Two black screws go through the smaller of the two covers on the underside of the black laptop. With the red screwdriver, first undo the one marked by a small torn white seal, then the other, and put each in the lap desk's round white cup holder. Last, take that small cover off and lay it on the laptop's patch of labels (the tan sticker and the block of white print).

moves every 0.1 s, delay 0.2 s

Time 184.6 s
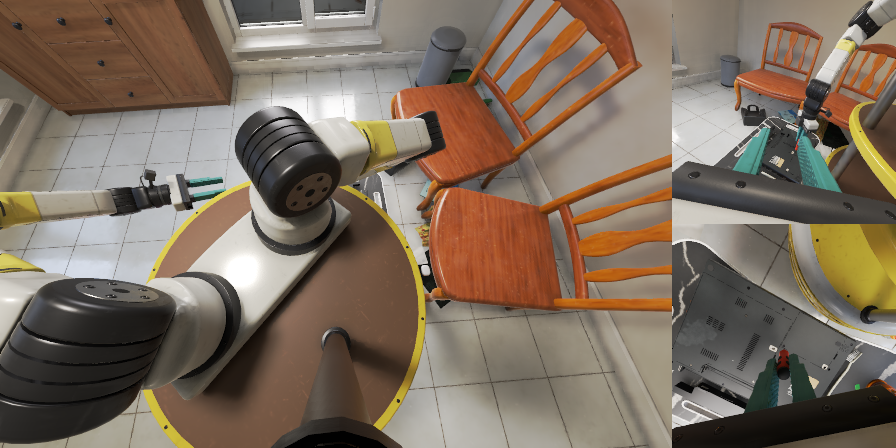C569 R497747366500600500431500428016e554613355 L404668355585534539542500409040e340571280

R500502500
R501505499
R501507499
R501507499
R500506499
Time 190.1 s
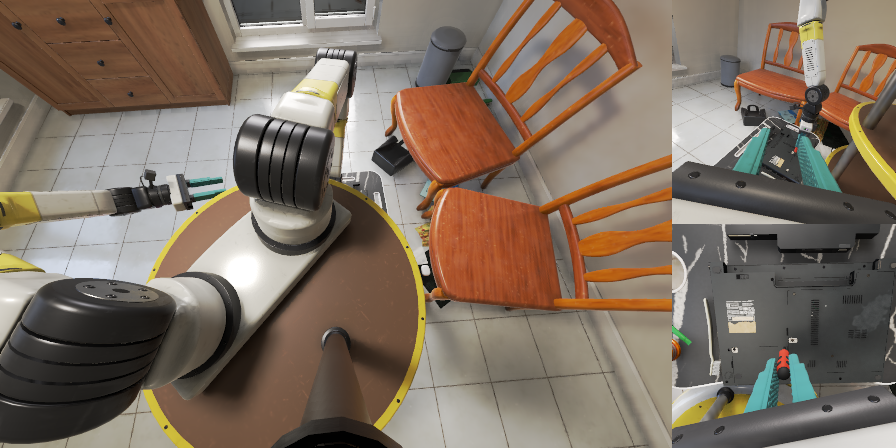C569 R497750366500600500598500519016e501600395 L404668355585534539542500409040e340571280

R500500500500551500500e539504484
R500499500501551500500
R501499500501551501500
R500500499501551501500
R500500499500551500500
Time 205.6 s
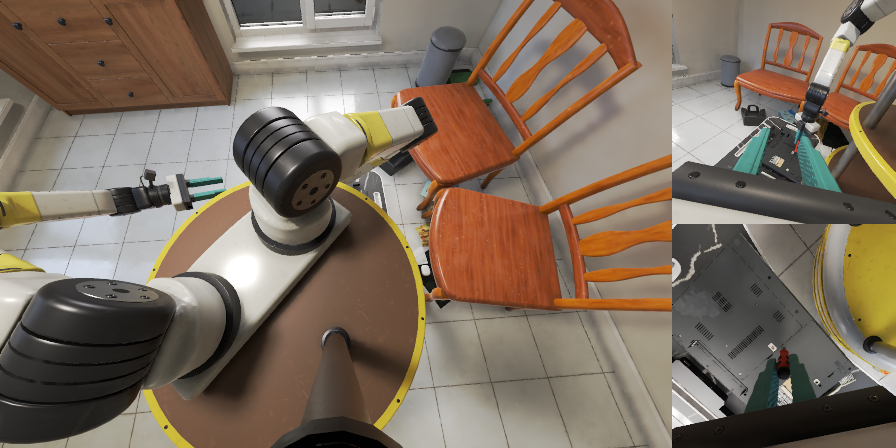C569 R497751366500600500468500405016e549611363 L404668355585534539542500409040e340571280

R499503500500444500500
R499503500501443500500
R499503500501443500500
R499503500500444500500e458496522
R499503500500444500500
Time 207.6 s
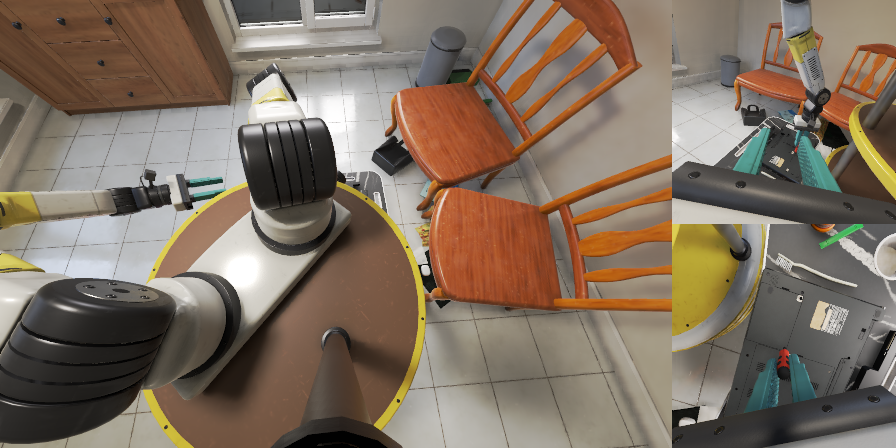C569 R498750366499600500434500575016e458608391 L404668355585534539542500409040e340571280

R500503500500443500500e491506493
R500503500500444500500e500502499
R500503500501444500500e493506493
R500503500500443500500e478516479
R500503500500447500500e470523468
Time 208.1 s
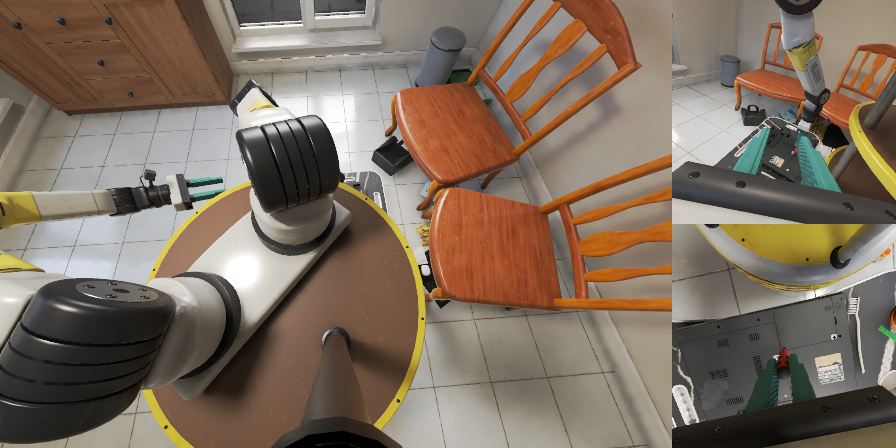C569 R498750366500600500402500481016e446614383 L404668355585534539542500409040e340571280

R500503500500467500500
R500503499501487500500
hold
hold
R500499500
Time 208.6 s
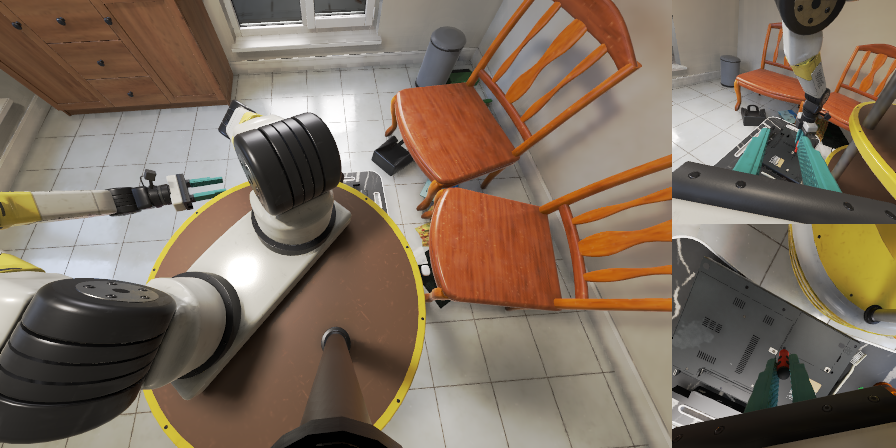C569 R498750366500600500431500428016e436621374 L404668355585534539542500409040e340571280

R500496500500504500500
R500496500500523500500
R500498499500544500500
R500499499500553500500
R501499499499555500500e547474535
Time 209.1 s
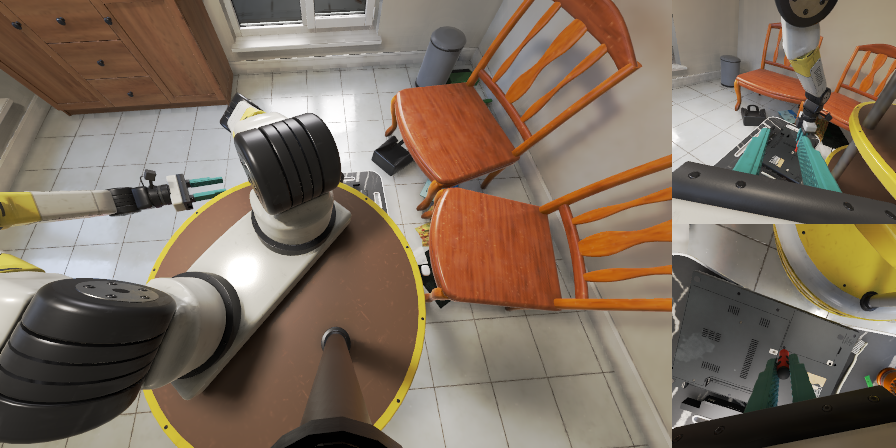C569 R497750366500600501416500446016e438618377 L404668355585534539542500409040e340571280

R500499499499555501500e552475531
R500499500500554501500e553479525
R500499499500554500500e551483518
R500499499500555500500e551485513
R500499499500555500500
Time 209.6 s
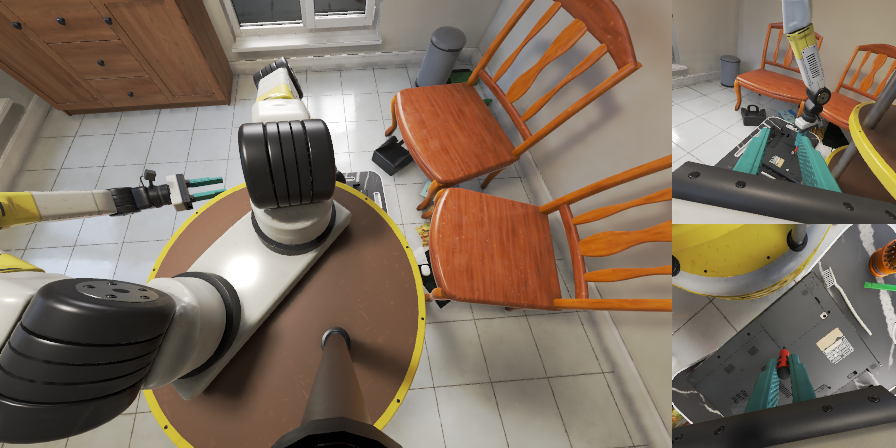C569 R497750366500600501411500546016e463606393 L404668355585534539542500409040e340571280

R500500500500554501500
R499500500500554501500
R499499500500555501500
R500499500500555500500e545496496
R500499499500554500500
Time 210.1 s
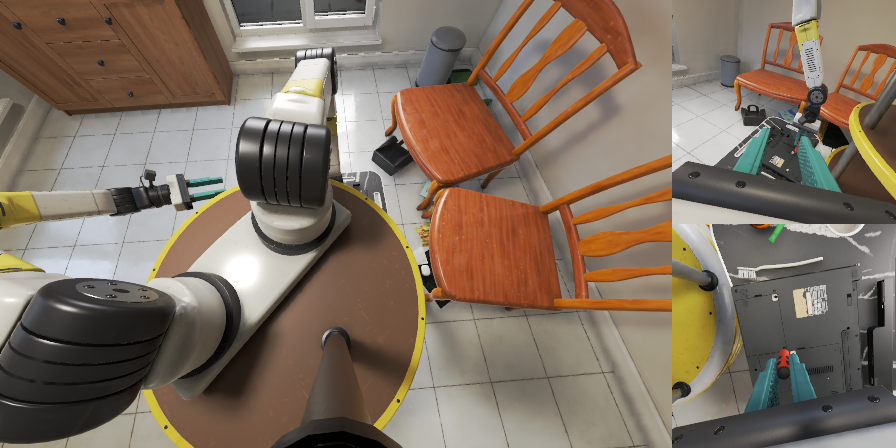C569 R497750366500600500496500600016e489600397 L404668355585534539542500409040e340571280

R500499499500554501500
R500500500500554501500
R500500501500554501500
R500499500500555500500e541505482
R500499500500555500500
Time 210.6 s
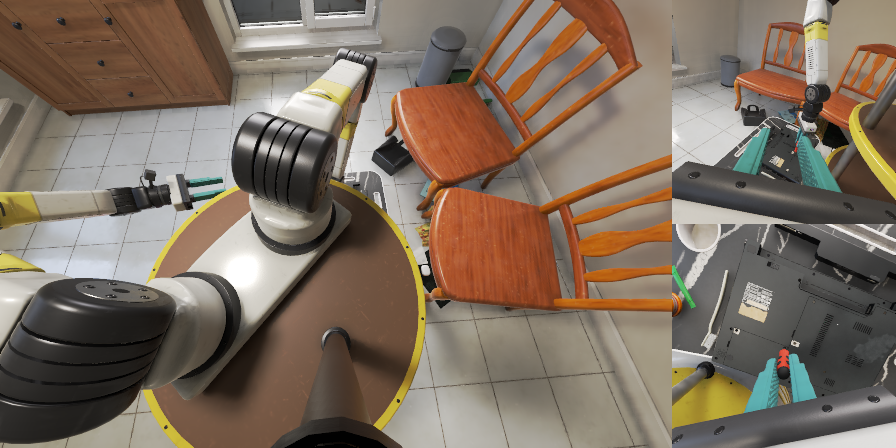C569 R497750366500600500584500554016e512599392 L404668355585534539542500409040e340571280

R500500499501554500500
R500500499501554500500e541512470
R500499499500554501500e542514465
R501499500501554501500e539516462
R501500500501554500500e535519458
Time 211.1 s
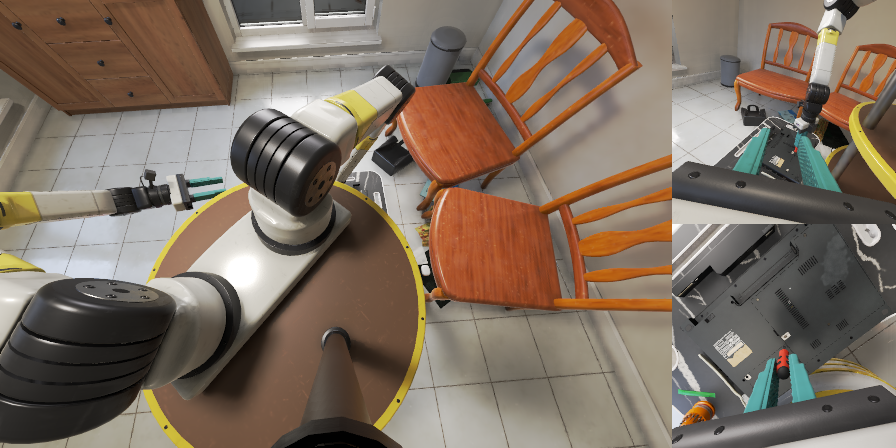C569 R497750366500600500589499454016e534604380 L404668355585534539542500409040e340571280

R500500500501555500500e532522454
R500499500500555500500e526522455
R501499500500554500500e514514471
R501500499501554500500e506508485
R500500499501555500500e502503495
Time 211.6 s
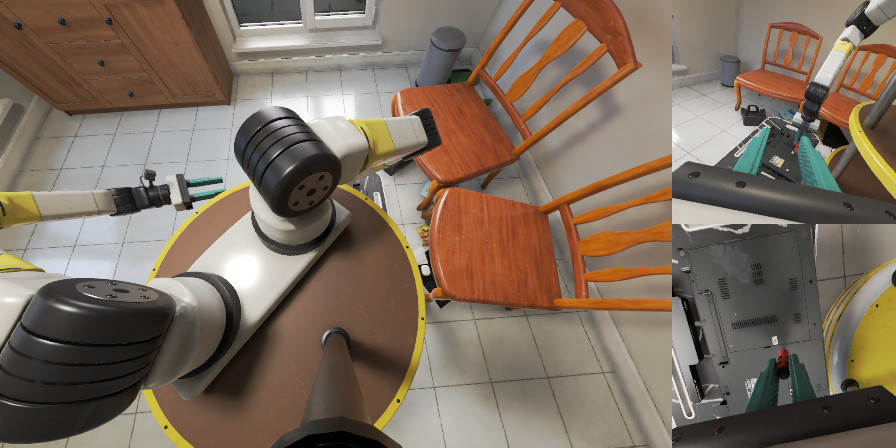C569 R497750366500600499504499400016e552614357 L404668355585534539542500409040e340571280

R500500499500551500500e499500501
R500502500500532500500e496499506
R500504500500507500500e493498512
R500503499500478500500e485490527
R500503499501456500500
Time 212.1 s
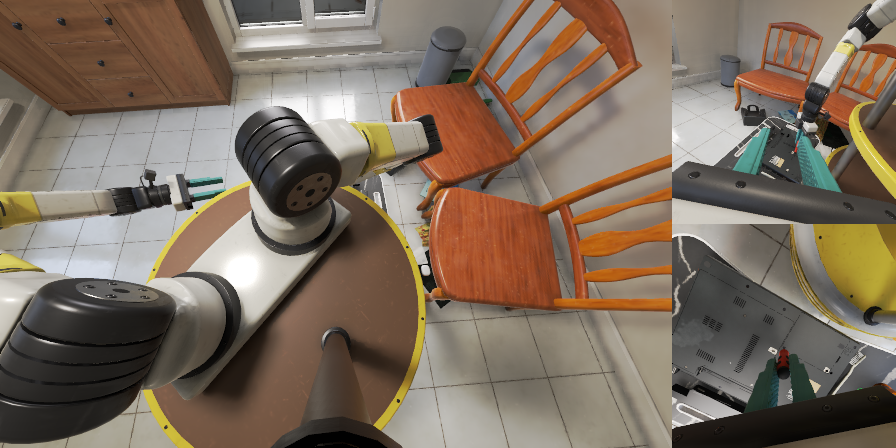C569 R497750366500600500431500427016e553615354 L404668355585534539542500409040e340571280

R500503500501446500500
R500503500500443500500
R500503500500443500500e459486540
R499503500500443500500e459490533
R499503500500443500500
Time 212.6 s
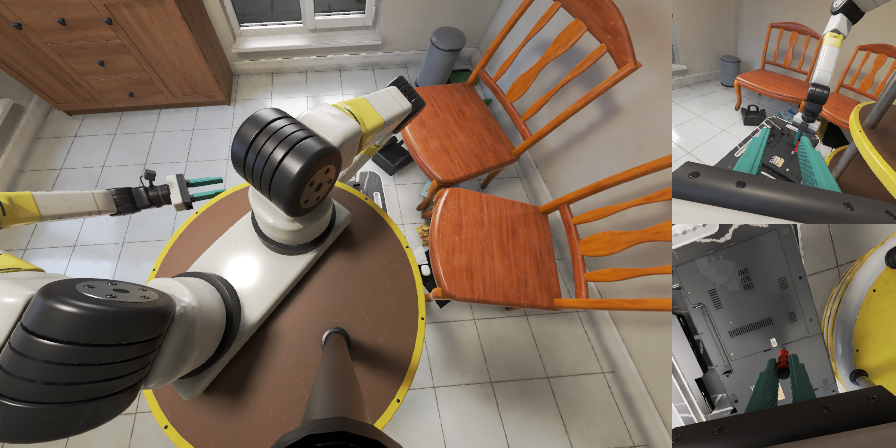C569 R497750366500600500509500400016e540606374 L404668355585534539542500409040e340571280

R499503500500444500500
R499503500501444500500
R499503500501443500500
R499503500500443500500
R499503500500443500500e459502511
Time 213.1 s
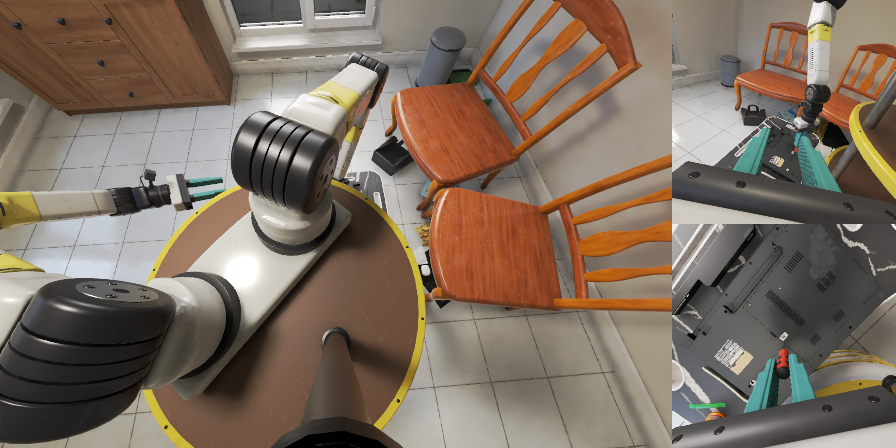C569 R497750366500600500591500458016e519600390 L404668355585534539542500409040e340571280

R500503499501443500500e463503507
R500503499501443501500e464504505
R500503500500444500500e459505504
R499503500500444500500e454507502
R499503499500443500500e451509499
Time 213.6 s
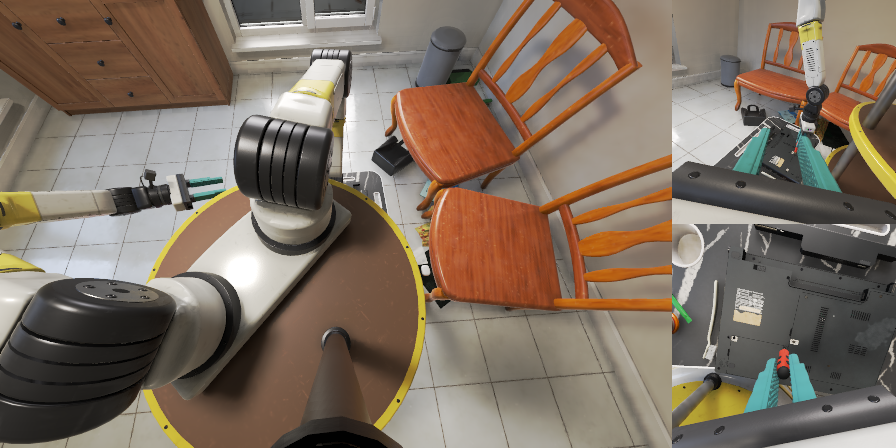C569 R497750366500600500582500558016e498600396 L404668355585534539542500409040e340571280

R499503499500443500500e450511496
R499503499500443500500e449513492
R500503499500443500500e448516487
R500503499500443500500e447519483
R500503499500444500500e448521478
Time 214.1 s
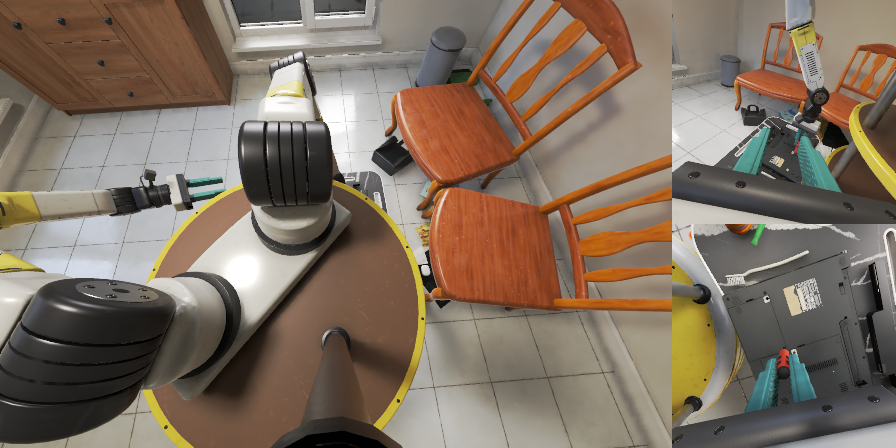C569 R497750366500600500491500600016e473603396 L404668355585534539542500409040e340571280

R500503499500444500500e449524472
R500503500500443500500e459521473
R500503500500443500500e479512485
R500503500500443500500e495504496
R500503500500443500500e501501500
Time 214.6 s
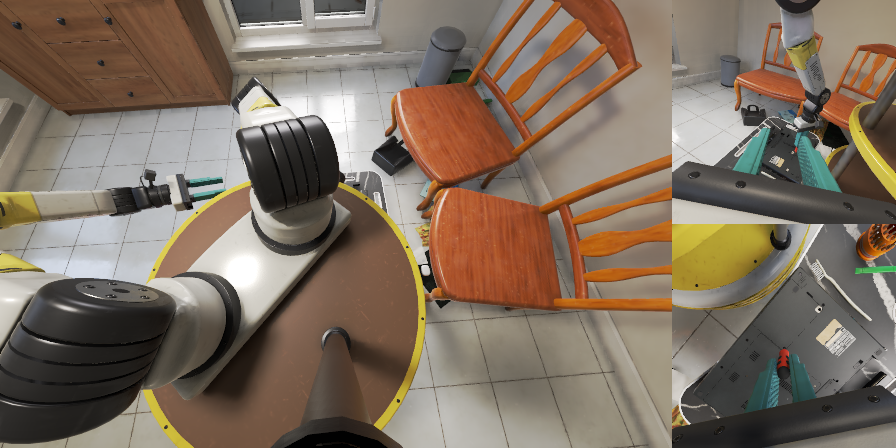C569 R498750366500600500409500542016e447613384 L404668355585534539542500409040e340571280

R500503500500443500500e492506493
R500503499501444500500e482512484
R499503499501447500500e475518475
R500503500500466500500
hold
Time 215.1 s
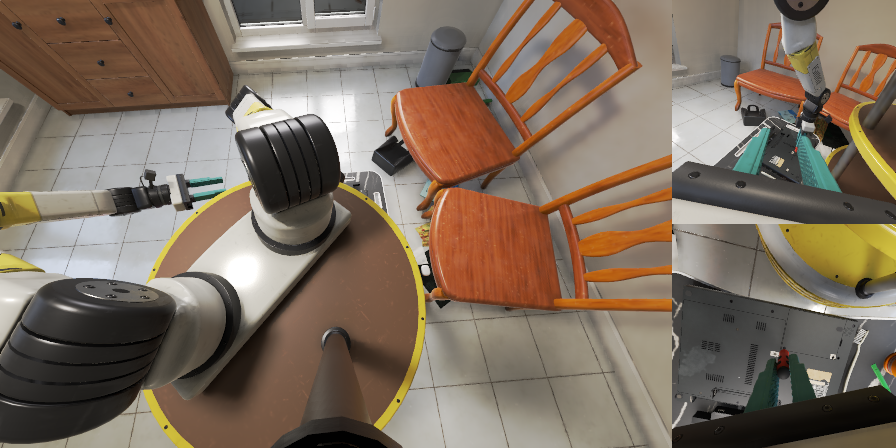C569 R498750366500600500418500443016e442616381 L404668355585534539542500409040e340571280

hold
R500499499
R500496499500503500500
R500496500500522500500
R500498499500543500500
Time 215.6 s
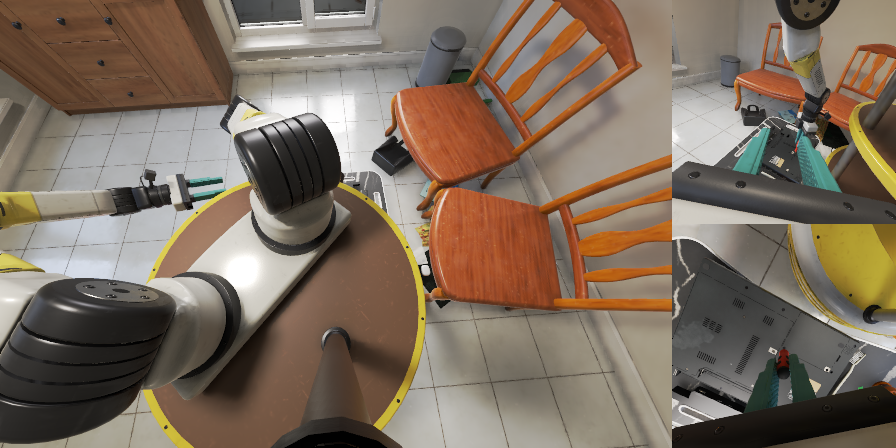C569 R497750366500600500430500429016e438619376 L404668355585534539542500409040e340571280

R500499499500553500500
R500499499500555500500e547475532
R500499499500555500500e552477528
R500499500500555500500
R500499500499554501500
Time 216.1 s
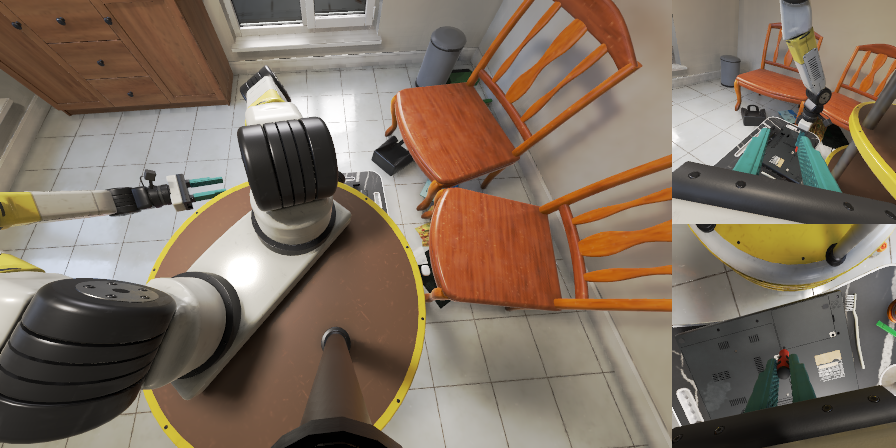C569 R497749366500600501400500506016e454609389 L404668355585534539542500409040e340571280

R500499500500554501500
R500500500500555500500
R500500499500555500500e549492504
R500499499500554501500
R500499499500554501500
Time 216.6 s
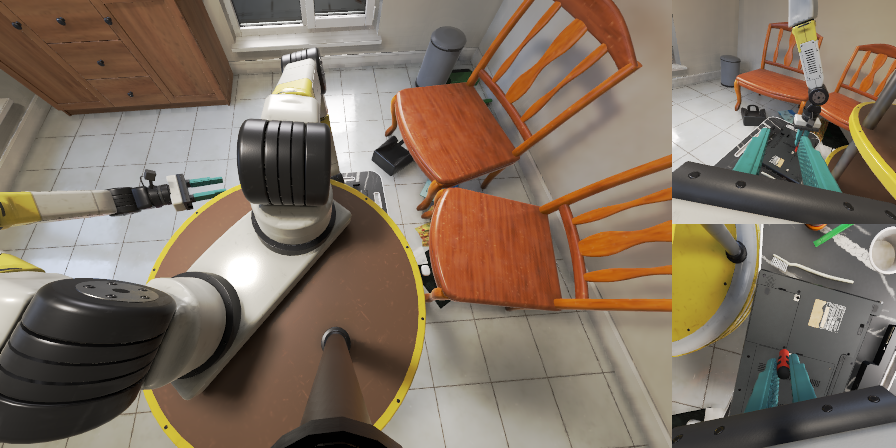C569 R497750366501600500456500590016e480601397 L404668355585534539542500409040e340571280

R499499500500555501500
R499499500500555500500e541499492
R500499500500554500500
R500500500500554500500
R500500500500554501500
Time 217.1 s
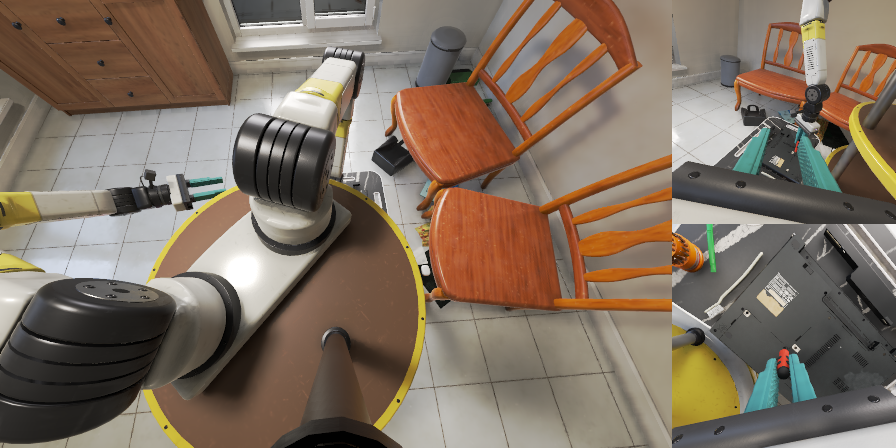C569 R497749366500600500556500583016e505599394 L404668355585534539542500409040e340571280

R500499499500554501500e543506480
R501499500501554500500e544508476
R500500500501555500500e541510473
R500500499500555500500e540513469
R500499500500554501500
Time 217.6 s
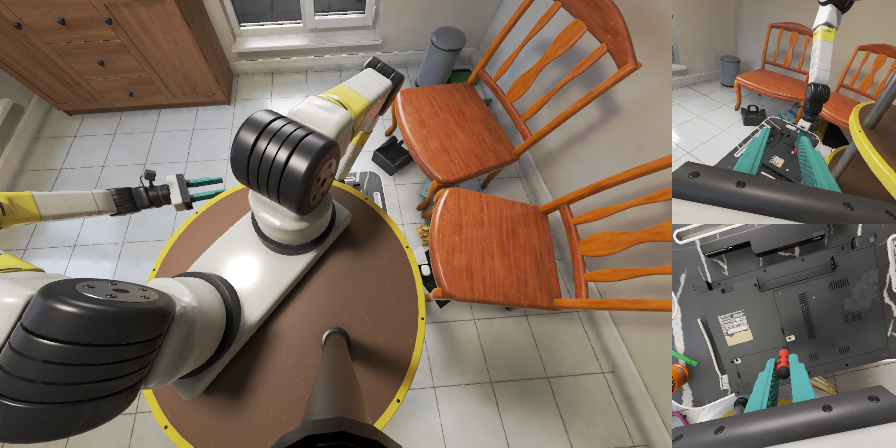C569 R497750366500600500600500494016e527601385 L404668355585534539542500409040e340571280

R501499500501554501500
R501500500501554500500e534521456
R500500500501554500500e530524452
R500499499500555500500e522521459
R501499499500555500500e510511479
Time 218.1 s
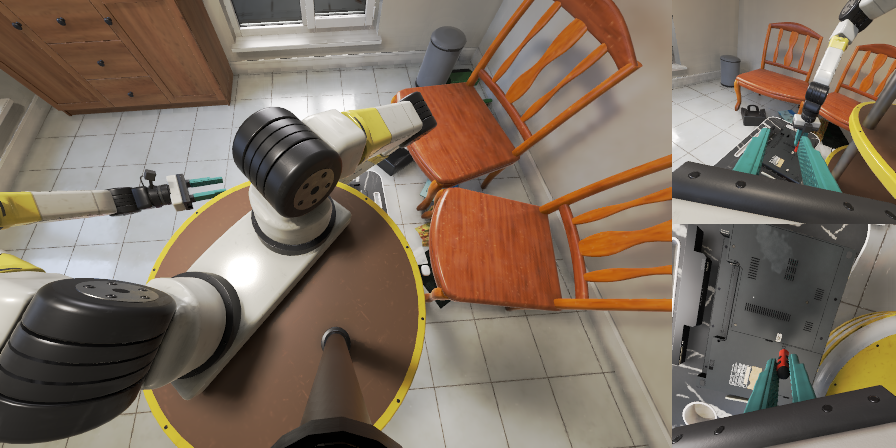C569 R497750366500600500545500410016e548610365 L404668355585534539542500409040e340571280

R501500500501554500500e503505491
R500500499501554500500e501503496
R500500499500551500500e499501500
R500502499500532500500e498502502
R500504500500507500500
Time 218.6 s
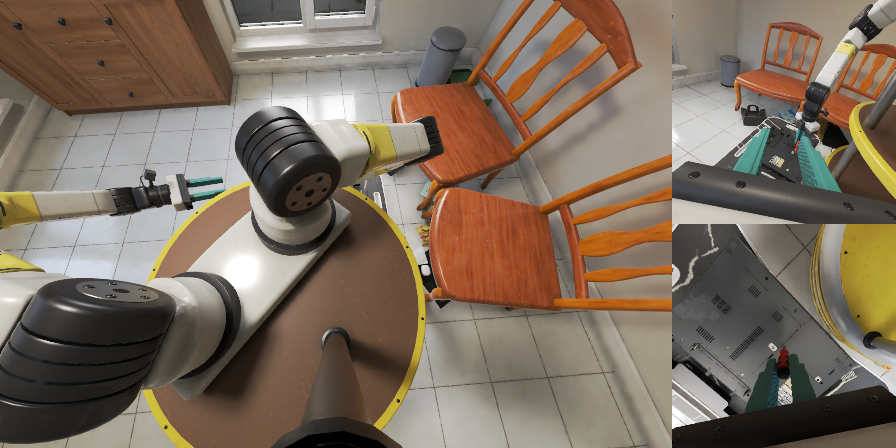C569 R497750366500600500446500416016e554615353 L404668355585534539542500409040e340571280

R500503500500478500500
R500503500500456500500
R500503500500446500500e470482544
R500503500501444500500
R500503500501443500500
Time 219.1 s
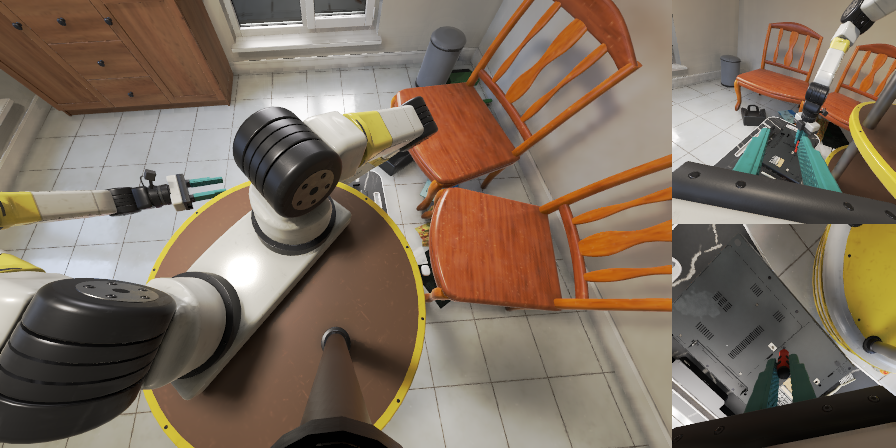C569 R497750366500600500468500405016e549611363 L404668355585534539542500409040e340571280

R499503500500443500500
R499503500500443500500e456491532
R499503500500443500500e459494526
R499503500500444500500e458496522
R499503500500444500500e456497520
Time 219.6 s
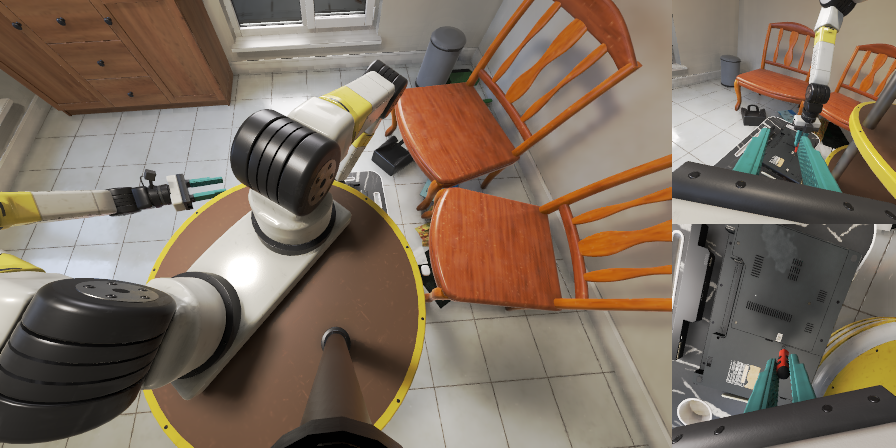C569 R497750366500600500566500425016e529602384 L404668355585534539542500409040e340571280

R499503499501443500500e457499516
R500503499501443500500
R500503500500443500500
R500503500499443500500
R500503499500443500500e460505505
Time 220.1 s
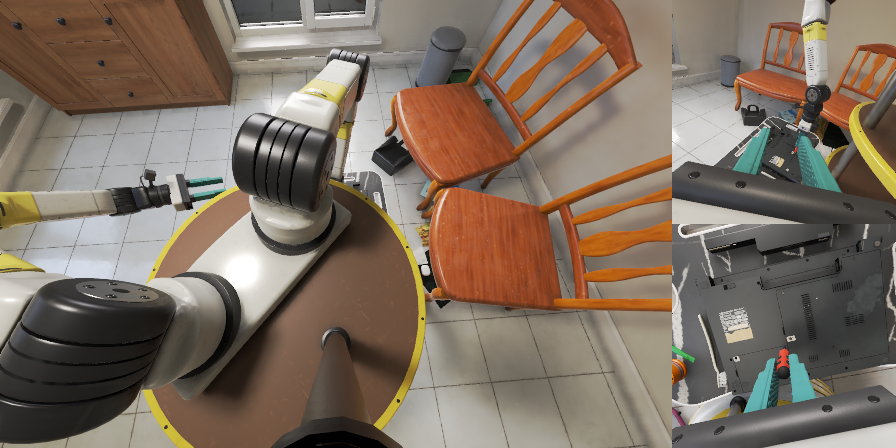C569 R497750366500600501598500520016e508600394 L404668355585534539542500409040e340571280

R500503499501444500500e460507502
R500503499500444500500e455508500
R500503500500443499500e450510497
R500503499500443500500e448512494
R500503499500443500500e447515489
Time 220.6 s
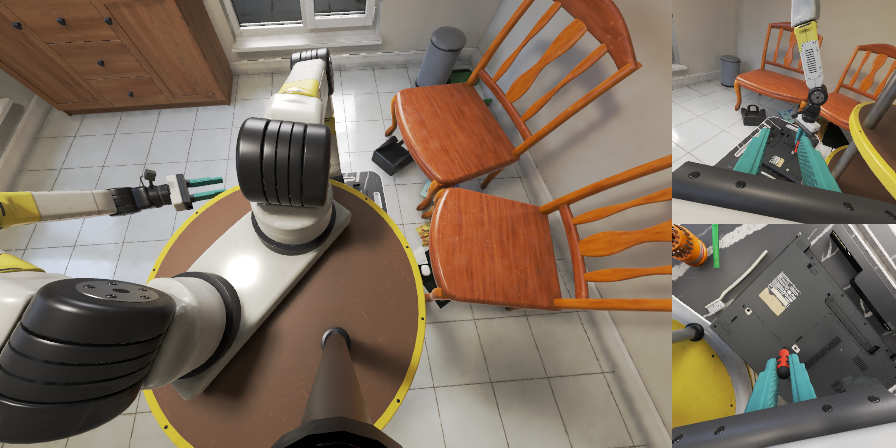C569 R497750366500600500532500595016e486601397 L404668355585534539542500409040e340571280

R500503499500443499500e446517485
R500503499500443499500e446520480
R500503499500444500500e448523474
R500503500500444500500e453523471
R500503500500443500500e471515480
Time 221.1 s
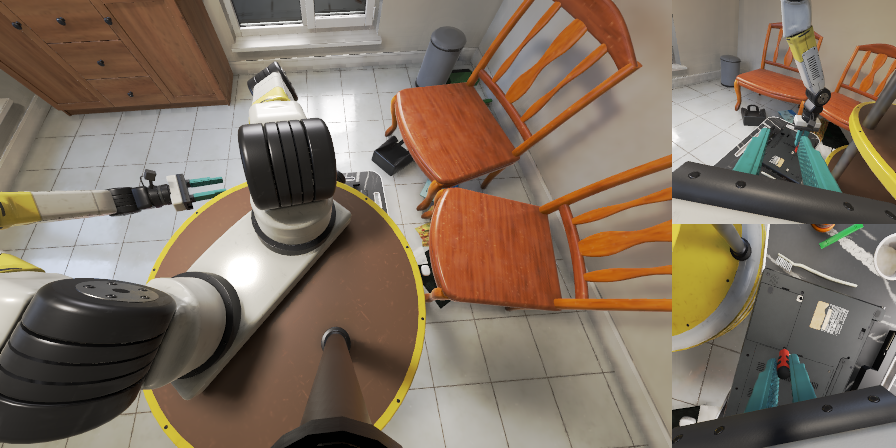C569 R497750366500600500434500575016e459608391 L404668355585534539542500409040e340571280

R500503500500443500500e488508490
R500503500500443500500e494505495
R500503500500443499500e489507491
R500503500501444500500e476517477
R500503500501447500500e470524466
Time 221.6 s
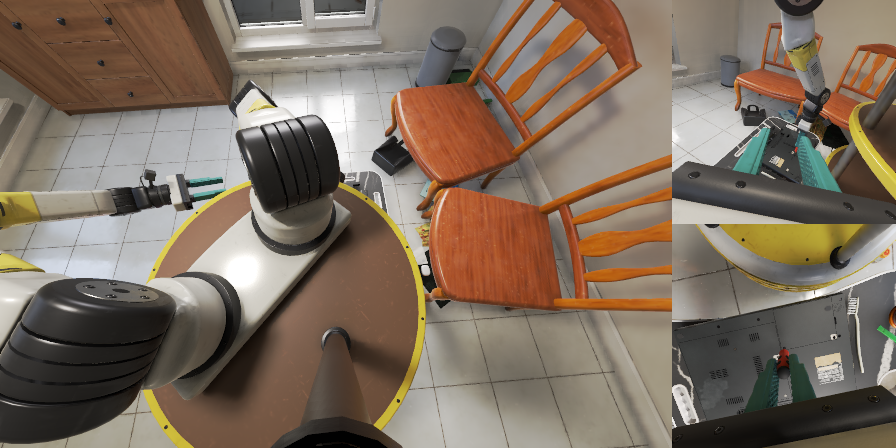C569 R498750366500600500402500480016e445614383 L404668355585534539542500409040e340571280

R500503500500466500500e479517475
hold
R500503500500497500500
hold
R500502500
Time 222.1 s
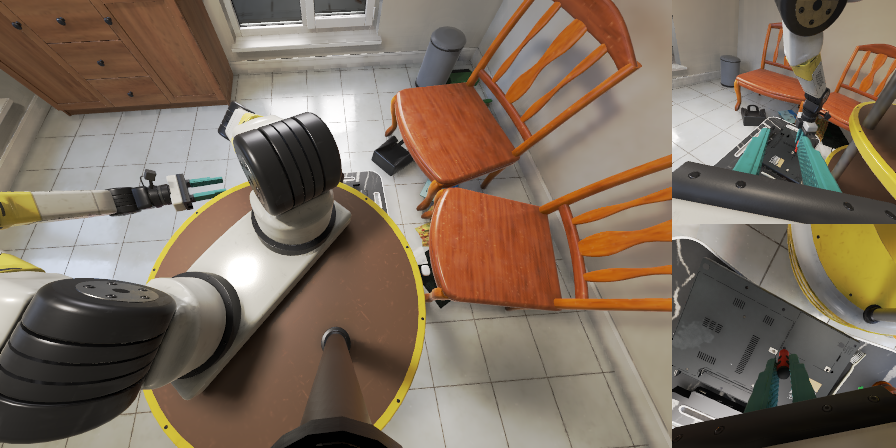C569 R498750366500600500430500428016e436621373 L404668355585534539542500409040e340571280

R500498499
R500494499
R499492500
R498492501501500500500
R491493503502502501500
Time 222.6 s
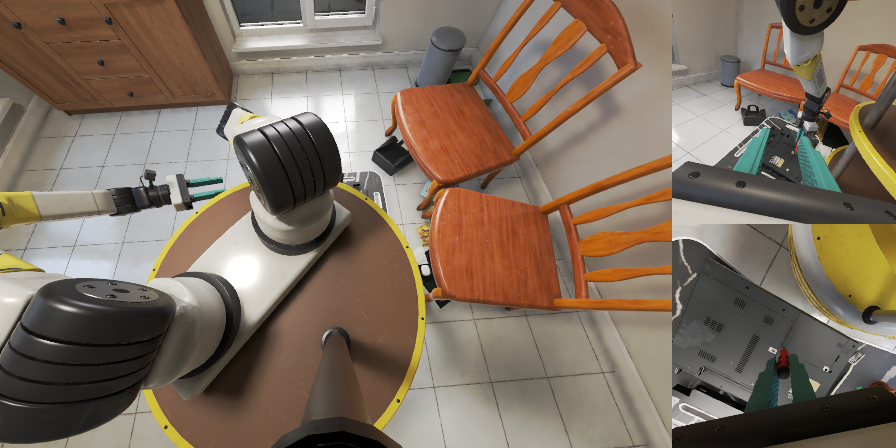C569 R497749366500600500431500428016e435621373 L404668355585534539542500409040e340571280

R481493505503504502500
R466495509506507503500
R453499512508510505500
R447501514509511506500
R446502514509511506500e480485491
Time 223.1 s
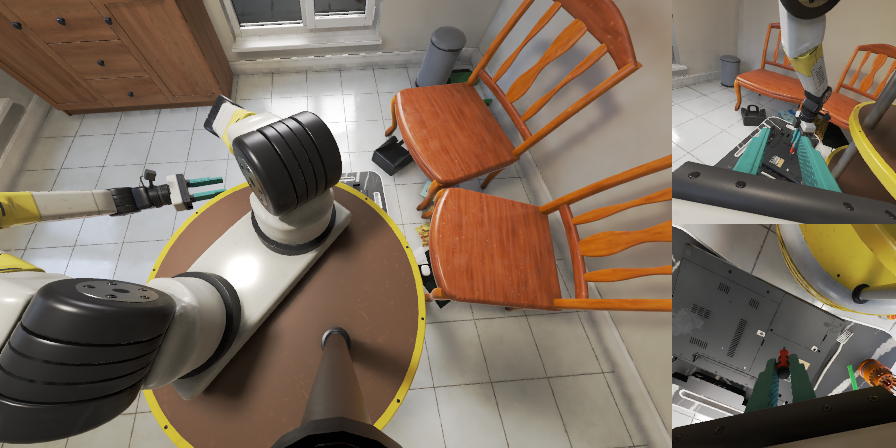C569 R486746369497600507425502434016e429616372 L404668355585534539542500409040e340571280

R445502514509511507500e481486491
R445501515509511507500e482489489
R449501517508510507500
R456502518506508506500
R468504521504505504500
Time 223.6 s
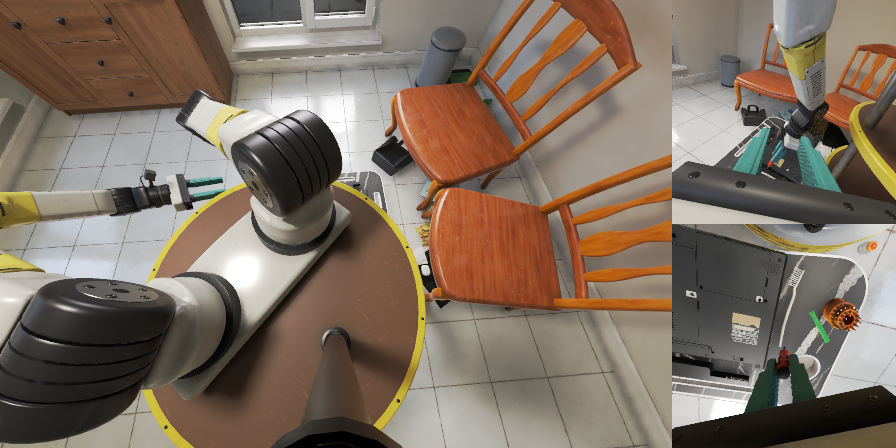C569 R456747378489596525413502451016e418608367 L404668355585534539542500409040e340571280

R478504522502503502500
R487503518
R494501512e505498506
R498500506
hold
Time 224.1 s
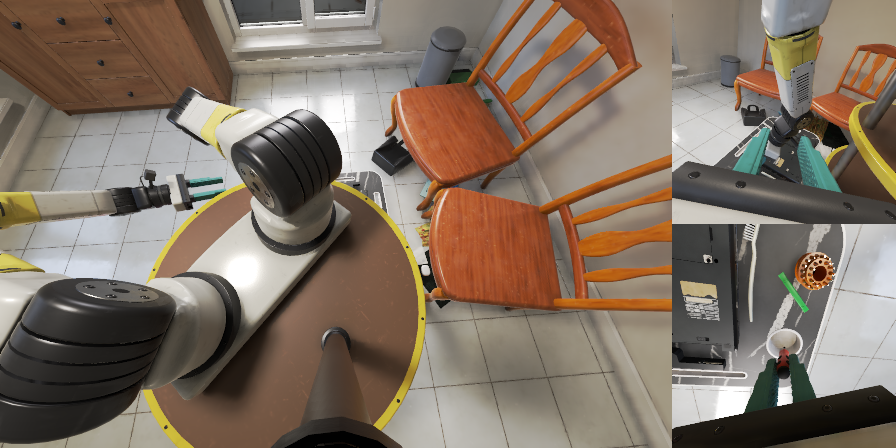C569 R443749389486594531409500458016e415606366 L404668355585534539542500409040e340571280

hold
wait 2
R501506498
R501513496
R502518495
R502520495
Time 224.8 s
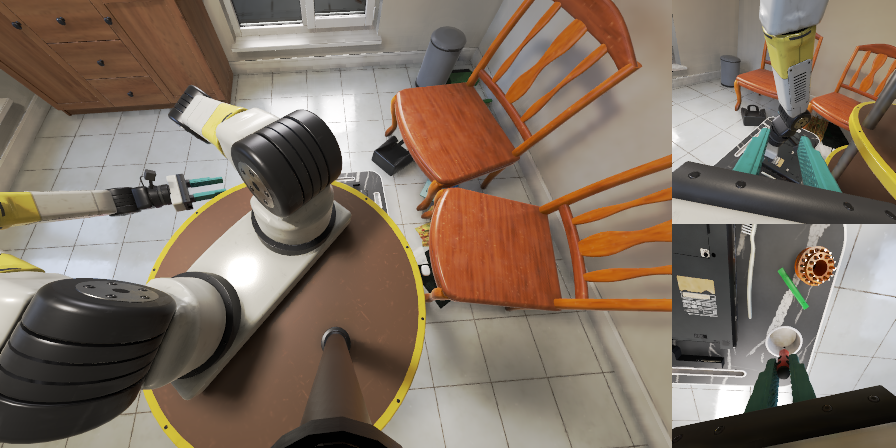C569 R443750389486594531409500458016e416606367 L404668355585534539542500409040e340571280

R502517495
R503511495
R503507495
R503504495
R502501495e502503500
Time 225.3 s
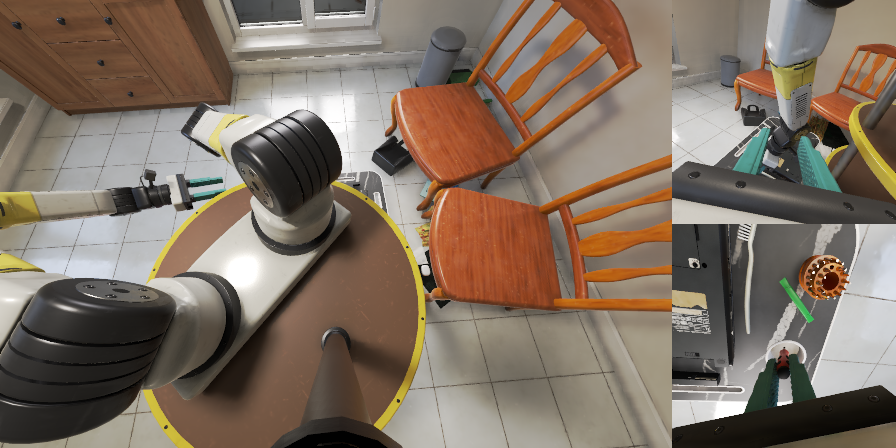C569 R444760387486594531409500458016e419615363 L404668355585534539542500409040e340571280

R502500495e502501501
R502499496
R503499495
R503499496499500500500
R502499496
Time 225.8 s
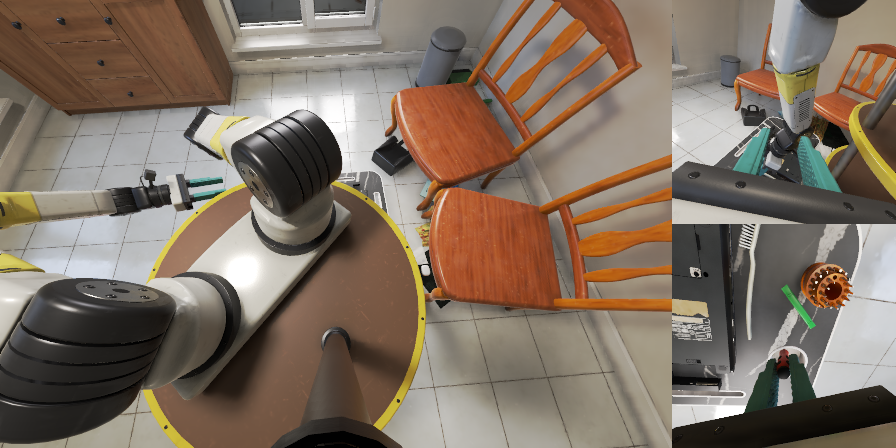C569 R444761385485594532409500458016e419617362 L404668355585534539542500409040e340571280

R502498496
R503498496
R502499496
R502498497
R501495498
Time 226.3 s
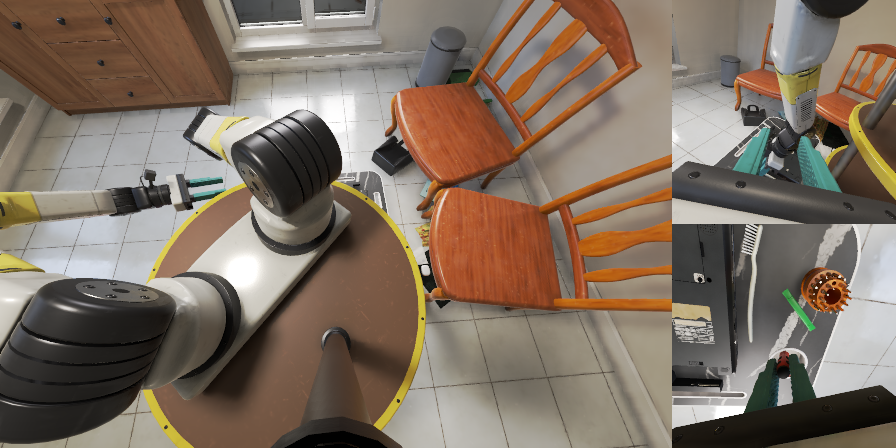C569 R445760383485594531409500458016e419617362 L404668355585534539542500409040e340571280

R501491499
R501490499
R500492499
R500495500
R500498500
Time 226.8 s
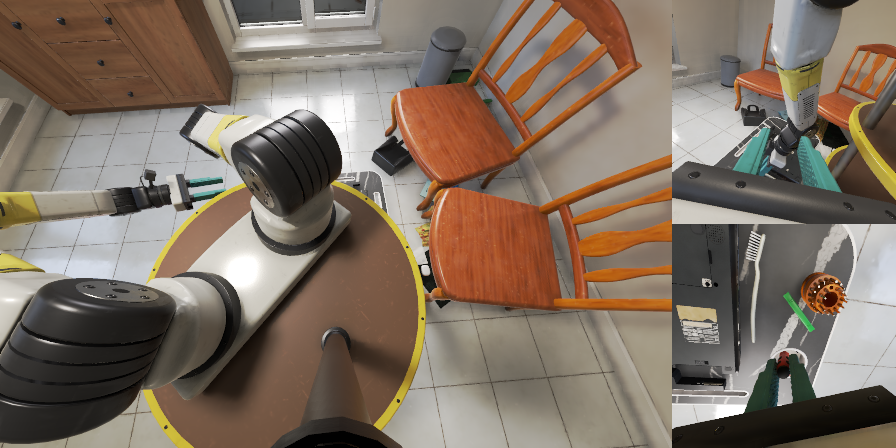C569 R446757382486594531409500458016e418614362 L404668355585534539542500409040e340571280

hold
hold
R502492496499500500509
R504484491498501499500
R507477485495507498500
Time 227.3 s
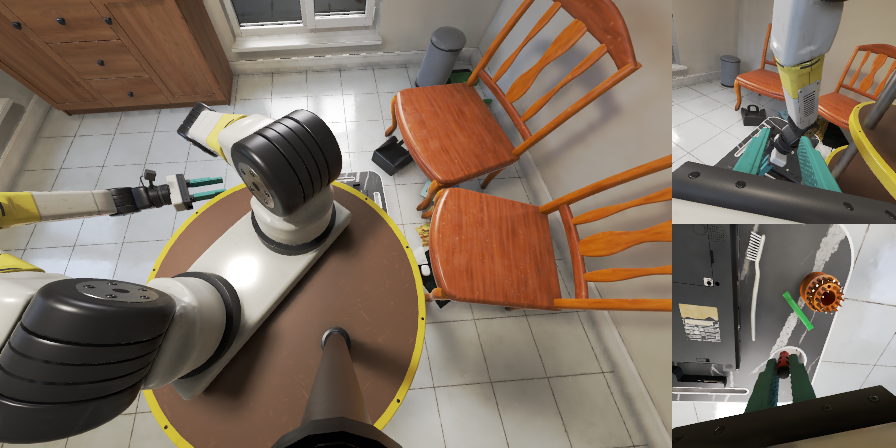C569 R446756382486594531409500458016e417613363 L404668355585534539542500409040e340571280

R510476482493514498500e500470519
R512483481492526498500
R513493481492537498500
R513499481493543498500
R512501482496546497500e514492517
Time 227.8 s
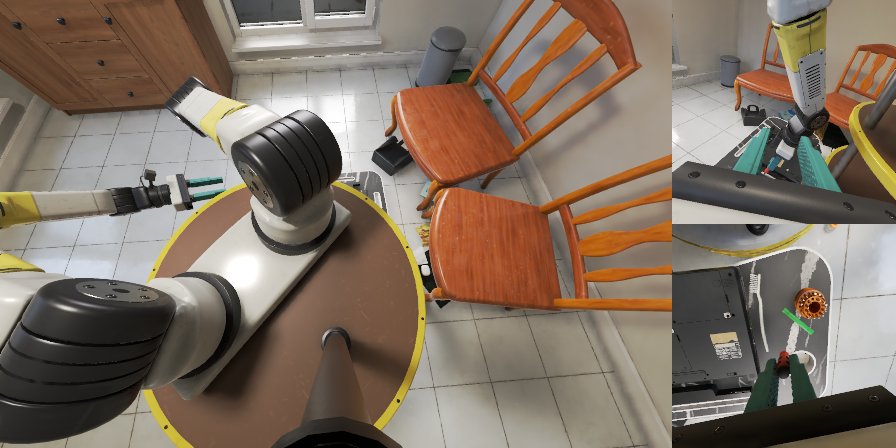C569 R451746373496597523401499487017e416602369 L404668355585534539542500409040e340571280

R511502482498547496500
R512502482500547495500
R512502482503546494500
R512502482504545493500e494504493
R511502483506543493500e491505489
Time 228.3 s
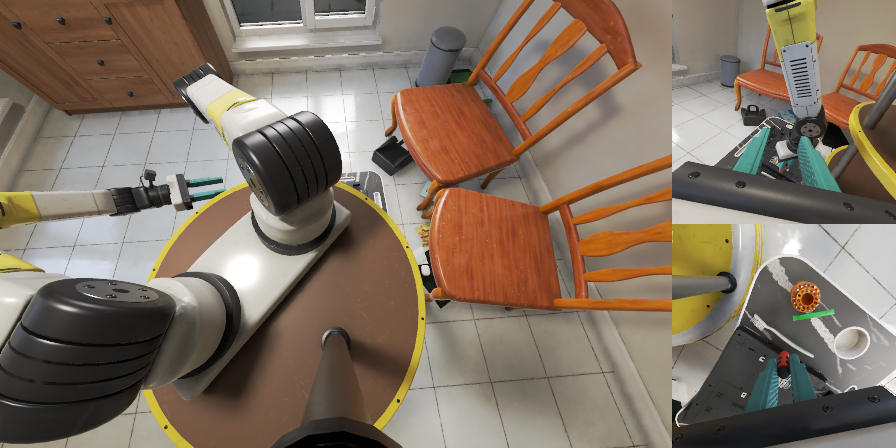C569 R457747364519597512427505568017e422598376 L404668355585534539542500409040e340571280

R511502484507540493500e486507484
R508504488506530494500e485509482
R505507493504518496500e488510484
R503508497502508498500e492510487
R501508499501502499500e496509491
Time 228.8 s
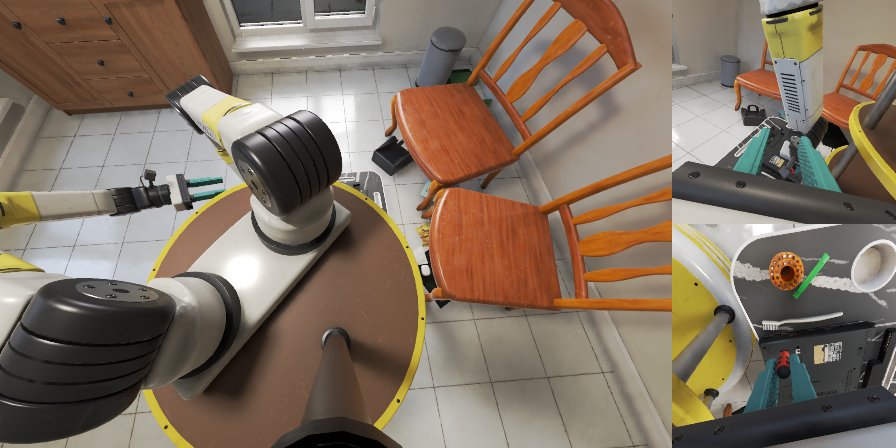C569 R462749356536593503488501599017e418601370 L404668355585534539542500409040e340571280

R501506499
R501504500500500501500
R501502500499500506500
R500501500499500512500
R497503500499500518500
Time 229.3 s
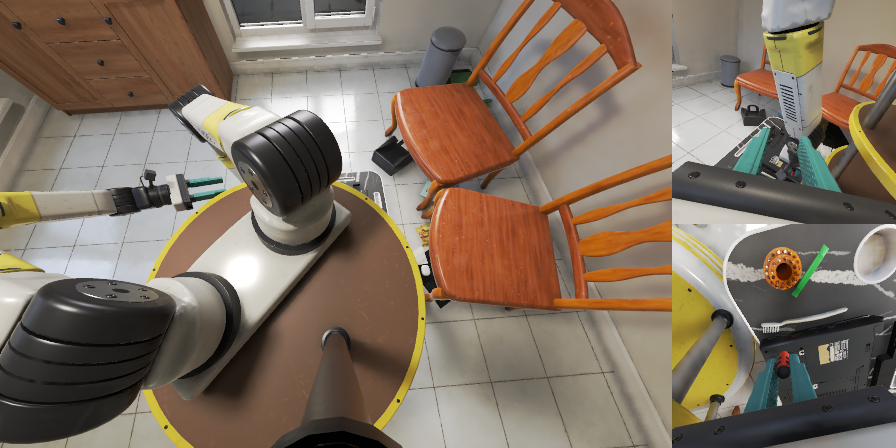C569 R462753355536593503492500600017e417605368 L404668355585534539542500409040e340571280

R493505499498500521509
R492505499498500523500
R492505499498500524500
R491505500498500525500
R492505500498500525500e607518497
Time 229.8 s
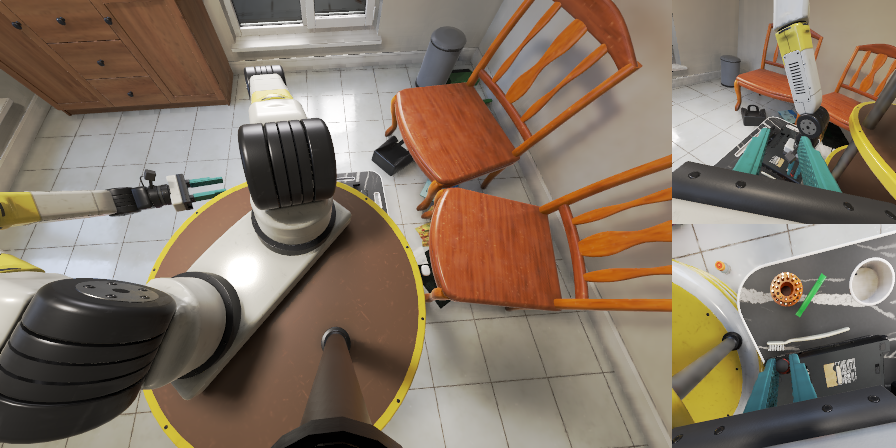C569 R460754355503600500492500600017e455606391 L404668355585534539542500409040e340571280

R493505499498500525500e609521482
R495503499498500524500e606523467
R497501500499500522500e597523455
R499499499499500520500e586524443
R500499499499500519500e578528429
